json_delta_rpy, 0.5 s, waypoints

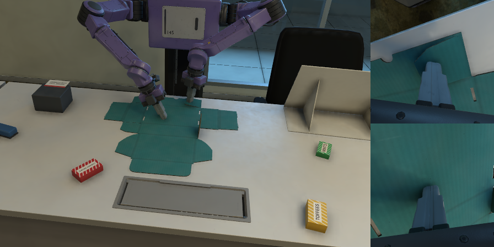R 534 -37 756, 4 46 -89, 0 89 46, 0. L 395 62 764, 0 -11 -99, 51 85 -10, 0. Base. Camera 1692 118 1483, -84 -5 -55, -8 100 4

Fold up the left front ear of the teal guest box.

{"right": {"position": {"x": 1.0, "y": 0.3, "z": -11.3}, "rotation": {"roll": -0.8, "pitch": 0.8, "yaw": -0.3}, "grip": 0.05}, "left": {"position": {"x": -36.5, "y": 8.6, "z": 17.4}, "rotation": {"roll": 2.9, "pitch": -0.9, "yaw": -15.2}}, "base": {"forward": -0.1, "left": 0.0, "turn_left": 0.0}}
